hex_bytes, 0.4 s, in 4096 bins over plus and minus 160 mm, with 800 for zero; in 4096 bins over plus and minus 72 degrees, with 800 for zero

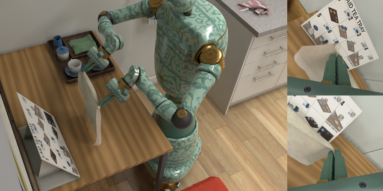R -222 1226 1297, -71 60 -37, -70 -66 26, 2. L -114 1222 1077, -72 60 -35, -69 -57 44, 2. Base. Camera 2301, 5 73 68, 100 -6 0

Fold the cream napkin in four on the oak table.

82788F7C97E18157EFF3483F87F7BF7F58287F2F33800800800
